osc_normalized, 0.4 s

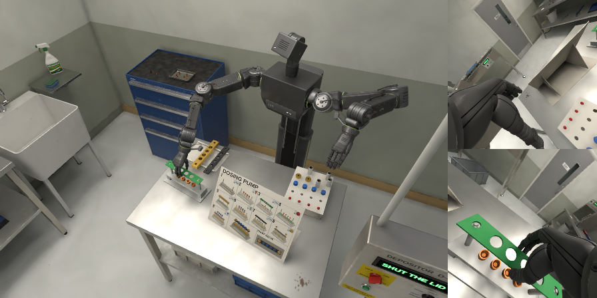R 690 -222 1031, 0 2 -100, 100 8 0, 35, tips 13 14 104, 20 62 105, 6 62 105, -8 36 47, -19 35 43. L 392 413 1303, 0 0 -100, -100 0 0, 81, tips 13 10 103, 18 -89 104, 3 -90 105, -11 -90 102, -24 -88 86. Base. Camera 1252 613 2197, -50 -48 -72, -64 76 -5

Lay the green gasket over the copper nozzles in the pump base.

[-0.001, 0.000, -0.068, 0.000, 0.000, 0.000, 0.50, 0.000, 0.000, 0.000, 0.000, 0.000, 0.000, 0.000, 0.000, 0.000, 0.000, 0.000, 0.000, 0.000, 0.000, 0.000, 0.000, 0.000, 0.000, 0.000, 0.000, 0.000, -1.00, 0.000, 0.000, 0.000, 0.000, 0.000, 0.000, 0.000, 0.000, 0.000, 0.000, 0.000, 0.000, 0.000, 0.000, 0.000, 0.000, 0.000, 0.000]
